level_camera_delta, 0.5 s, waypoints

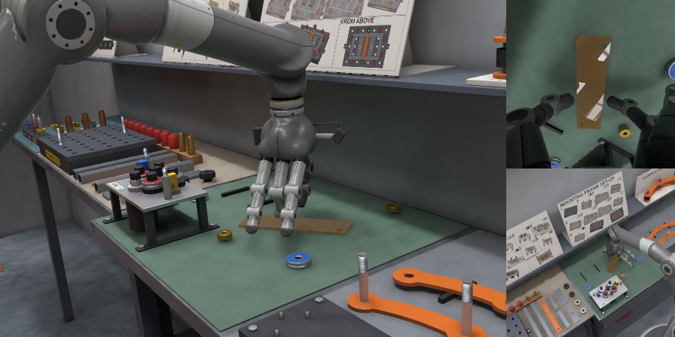R 44 354 963, 0 100 1, -39 0 -92, 55, tips 0 -40 163, 30 124 157, 0 38 165, -30 125 157. Base. Camera 388, -2 27 96, 100 9 0

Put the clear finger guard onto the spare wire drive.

R500528499500500500501t500500500i500500500m500501500r500500500 B500500500
